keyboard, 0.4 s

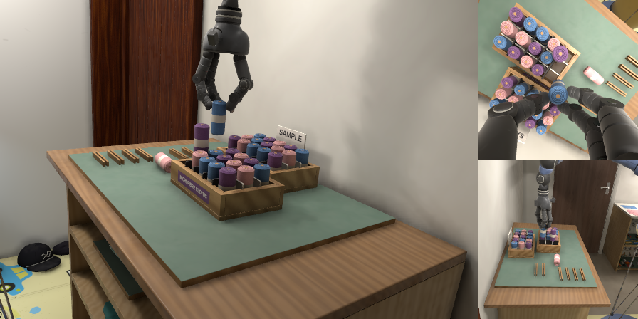R -32 138 960, -2 100 -2, -90 -1 43, 20, tips 0 -26 176, 15 24 178, -15 9 177. Base. Camera 339, 2 28 96, 100 -8 0

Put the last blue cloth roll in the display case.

> d13 f13 s13 x15
